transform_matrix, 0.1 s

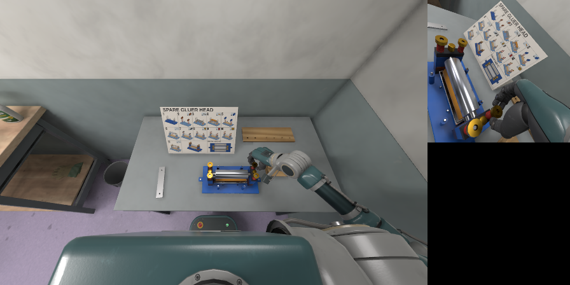R 369 -198 162, -1 1 -100, 83 56 0, 20, tips 14 27 124, 24 63 125, 6 62 124, -10 41 58, -22 41 53. Base. Head 0 60. Camera 119 -7 796, 51 0 -86, 0 -100 0
matrix: -0.557 0.831 -0.009 0.369 0.831 0.557 0.008 -0.198 0.012 -0.003 -1.000 0.162; gripper: 0.020; thumb: 0.014 0.027 0.124; index: 0.024 0.063 0.125; middle: 0.006 0.062 0.124; ring: -0.010 0.041 0.058; little: -0.022 0.041 0.053
base: 0.000 0.000 0.000
head: -0.001 1.040

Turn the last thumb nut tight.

matrix: -0.093 0.996 -0.006 0.368 0.996 0.093 0.004 -0.199 0.005 -0.006 -1.000 0.162; gripper: 0.004; thumb: 0.017 0.039 0.121; index: 0.023 0.058 0.124; middle: 0.006 0.058 0.123; ring: -0.010 0.041 0.060; little: -0.021 0.040 0.055
